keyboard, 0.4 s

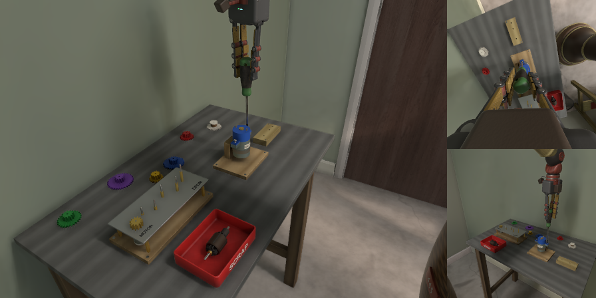R 53 282 800, 0 100 0, 67 0 -74, 32. Camera 550, -2 55 84, 100 3 0

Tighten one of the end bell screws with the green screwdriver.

> a2 s2 q48 x32
